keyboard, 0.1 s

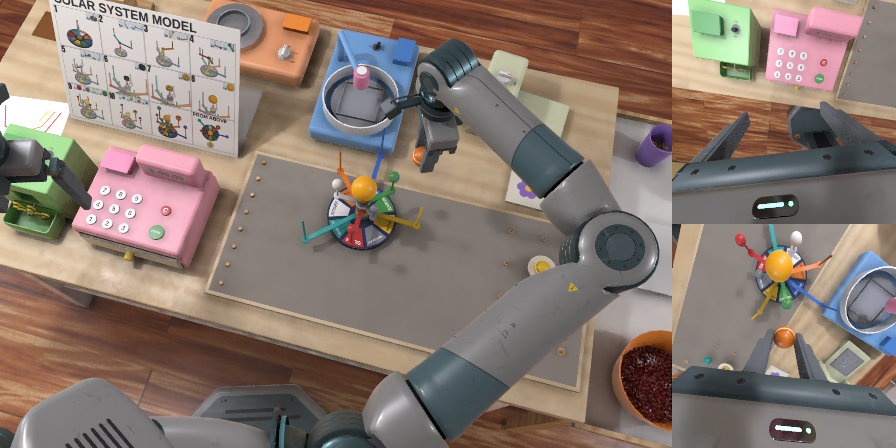R 160 957 522, 0 100 0, -12 0 99, 38. L -494 873 391, 0 100 0, 100 0 4, 128. Base. Camera 1177, -1 93 37, 100 1 0

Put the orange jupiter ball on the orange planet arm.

R> a27 f1 w8 e7 x38
